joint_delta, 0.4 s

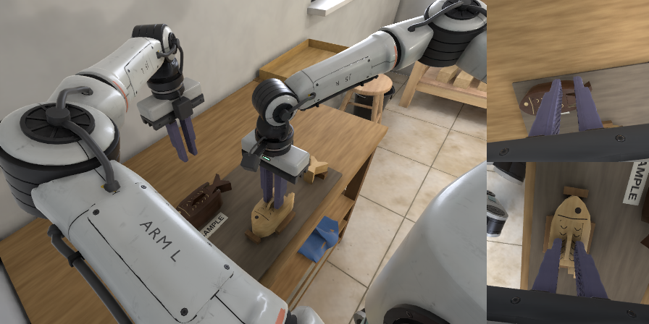R joints 103 -4 -104 82 -74 77 -30, 411 86 83, 0 0 -100, 93 38 0, 19. L joints 109 26 -113 61 -68 86 53, 590 220 154, 0 0 -100, 36 -93 0, 18. Torso joints 272. Base. Camera 95 285 576, 66 -28 -70, -45 -89 -7

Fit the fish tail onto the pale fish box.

R526532505517520511482540 L500499500499500501500500
